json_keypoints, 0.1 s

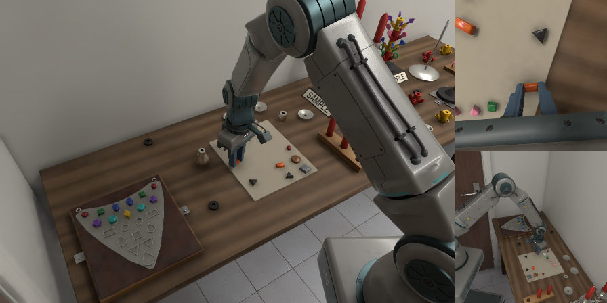R 321 -444 29, 1 0 -100, 68 74 1, 21. Base. Camera 381 229 746, -4 -70 -71, -100 3 2
{"arm": {"points": [319.3, -443.8, 148.7, 306.8, -458.7, 28.5, 334.4, -428.6, 28.9]}, "base": [0.0, 0.0, 0.000]}

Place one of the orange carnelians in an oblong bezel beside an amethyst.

{"arm": {"points": [327.8, -435.6, 168.1, 322.2, -442.8, 48.0, 335.7, -428.0, 48.2]}, "base": [-0.2, 0.0, 0.000]}
